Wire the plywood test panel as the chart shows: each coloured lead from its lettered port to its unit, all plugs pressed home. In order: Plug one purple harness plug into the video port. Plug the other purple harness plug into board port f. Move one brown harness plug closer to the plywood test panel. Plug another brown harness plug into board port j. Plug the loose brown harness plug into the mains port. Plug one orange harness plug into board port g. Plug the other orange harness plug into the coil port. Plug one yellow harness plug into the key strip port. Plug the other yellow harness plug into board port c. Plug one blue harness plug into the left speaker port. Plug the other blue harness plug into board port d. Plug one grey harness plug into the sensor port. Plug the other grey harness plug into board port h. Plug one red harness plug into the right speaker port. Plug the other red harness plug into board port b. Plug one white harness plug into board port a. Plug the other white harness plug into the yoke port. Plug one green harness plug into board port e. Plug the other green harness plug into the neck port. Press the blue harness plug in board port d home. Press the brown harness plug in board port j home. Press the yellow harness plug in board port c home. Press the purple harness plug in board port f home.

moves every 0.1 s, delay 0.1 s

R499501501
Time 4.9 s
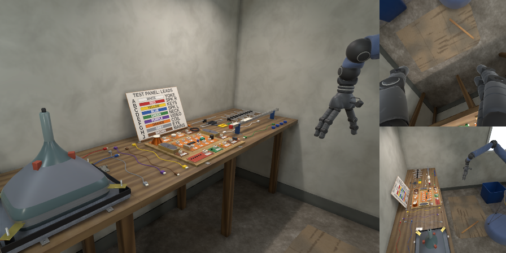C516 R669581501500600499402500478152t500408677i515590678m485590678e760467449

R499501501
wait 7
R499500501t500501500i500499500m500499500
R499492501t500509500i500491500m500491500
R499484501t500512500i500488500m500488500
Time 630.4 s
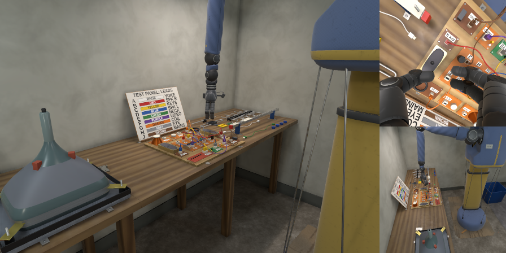C516 R538593608501600500482500402033t500471658i515527660m485527660e542398592

B486498500
B472496500
R503500502500500501500 B460494500
B452493500
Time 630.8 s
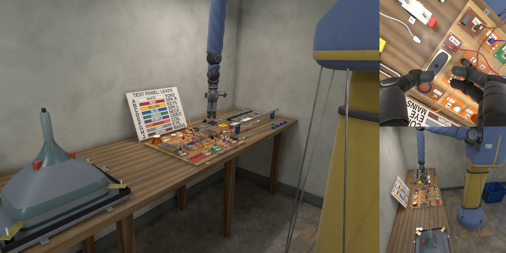C516 R545593615501600500482500402033t500471658i515527660m485527660e550398599

B449493500
B451492501
B455489504
R498492485 B467491504
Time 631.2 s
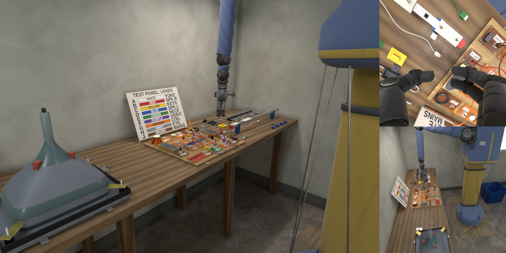C516 R558594632500600499482499402033t500471658i515527660m485527660e564395613

hold
hold
hold
hold
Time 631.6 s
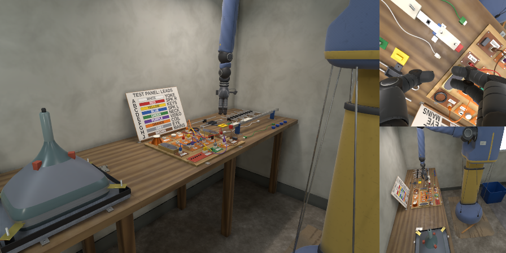C516 R562590630500600501483501402033t500471658i515527660m485527660e566395615

hold
hold
hold
hold
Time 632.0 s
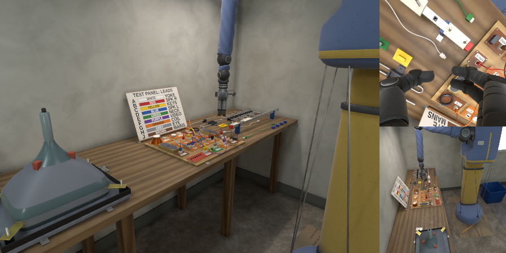C516 R558594633501600500482500402033t500471658i515527660m485527660e566395616

hold
hold
hold
R500505498 B501499500
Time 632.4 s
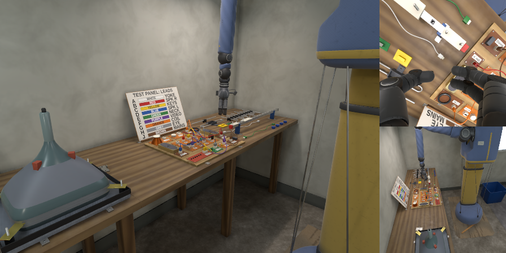C516 R561592632500600500482500402033t500471658i515527660m485527660e567394616

R497514498
R497528501
R500538503
R504540501
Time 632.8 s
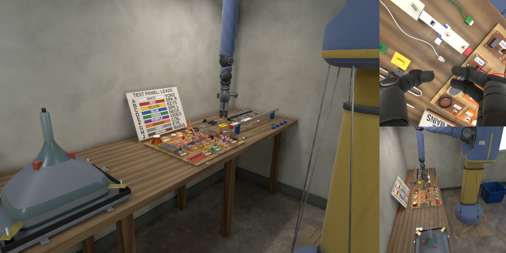C516 R561601632500600500482500402033t500471658i515527660m485527660e561404615

R507536501
R508526500
R507515499
R506506499
